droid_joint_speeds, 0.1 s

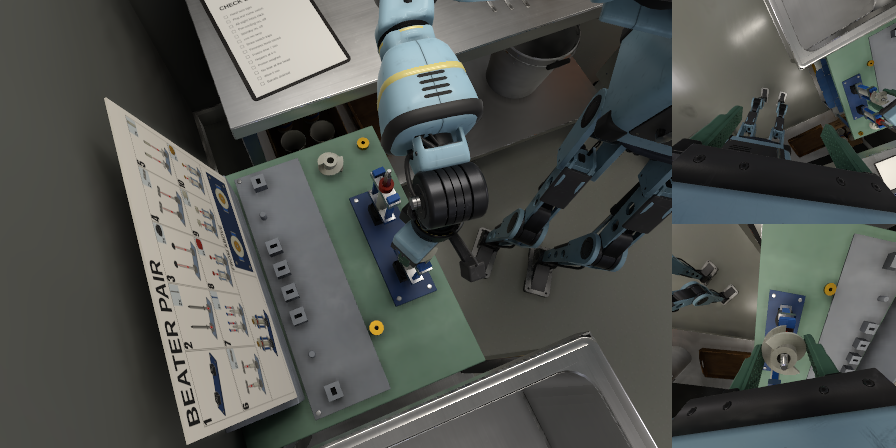R joints 88 77 -88 109 83 -80 -31, 391 -429 960, 0 0 -100, 90 -44 0, 55. L joints 118 0 -71 85 -74 110 -90, 360 -61 1255, 0 0 -100, 0 -100 0, 110. Torso joints 503. Base. Camera 623 -480 1629, -31 -13 -94, -34 94 -1

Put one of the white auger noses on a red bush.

[-0.01, 0.00, 0.00, 0.00, -0.01, 0.02, 0.01, 0.41, 0.00, 0.00, 0.00, 0.01, 0.00, 0.00, 0.00, 0.00, 0.000, 0.000, 0.000, 0.00]
